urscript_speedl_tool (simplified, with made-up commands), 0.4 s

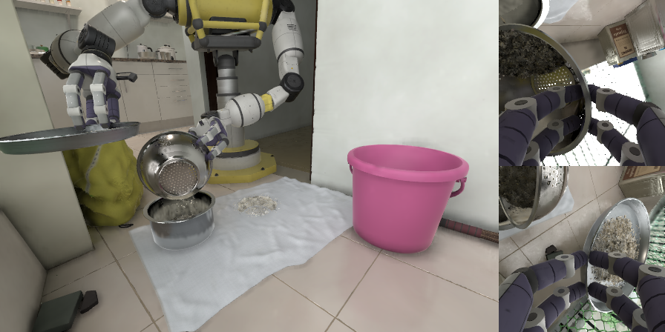R -429 82 636, 21 73 -65, 23 -68 -69, 0, tips 30 -3 232, 29 23 231, -29 22 231, -29 -4 232. L -167 192 750, 5 15 -99, 92 -39 -1, 0, tips 30 15 234, 29 -9 232, -29 -14 234, -29 9 233. Camera 513, -2 32 95, 100 5 0

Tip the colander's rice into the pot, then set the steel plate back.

right: speedl(in_tool([0.000, 0.000, 0.000, 0.00, 0.00, 0.00]), a=5)
right: rq_move(255)
right: set_thumb([0.000, 0.000, 0.000])
right: set_index([0.000, 0.000, 0.000])
right: set_middle([0.000, 0.000, 0.000])
right: set_ring([0.000, 0.000, 0.000])
left: speedl(in_tool([-0.008, -0.017, -0.032, -0.01, -0.32, 0.22]), a=5)
left: rq_move(255)
left: set_thumb([0.000, 0.000, 0.000])
left: set_index([0.000, -0.003, 0.002])
left: set_middle([0.000, 0.000, 0.000])
left: set_ring([0.000, 0.000, 0.000])
